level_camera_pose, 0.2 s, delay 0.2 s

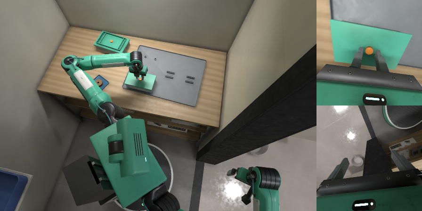R 363 922 25, 0 100 0, -90 0 44, 110. L -140 1126 684, 0 100 0, 96 0 -27, 31. Base. Camera 2014, -1 92 39, 100 1 0
R591730256500600500410500544110 L465781421500600500596500473031 B500500500

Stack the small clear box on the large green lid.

L465784421501600500596500473031
